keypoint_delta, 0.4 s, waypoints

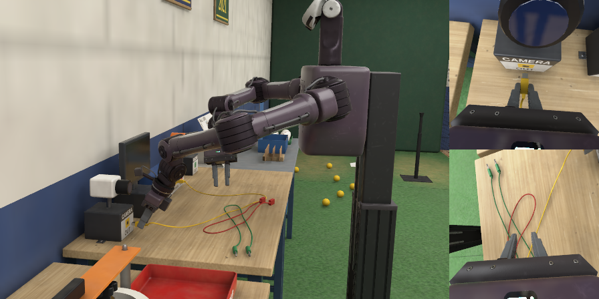R -3 425 1674, 6 91 -41, -96 16 23, 30. L -247 510 1477, -46 88 8, 18 0 98, 15. Base. Camera 558, 0 18 98, 100 -2 0

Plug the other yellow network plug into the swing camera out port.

R500500500 L477499504499500486504500515
